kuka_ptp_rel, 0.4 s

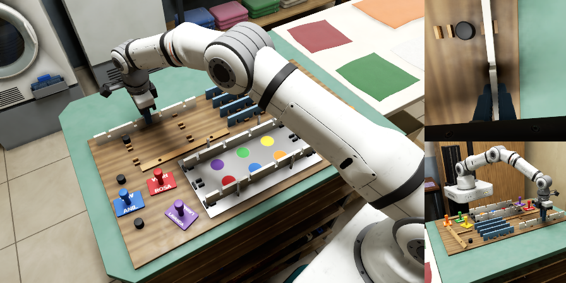R joints -9 66 52 0 62 -69, 778 114 39, 1 0 -100, 98 -21 1, 8. Torso joints 564. Base. Camera 119 373 719, 51 -39 -77, -65 -76 -5

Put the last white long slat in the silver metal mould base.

PTP_REL {A1 -0.02, A2 -2.05, A3 0.72, A4 0.00, A5 1.30, A6 0.02}
GRIP(0.4)
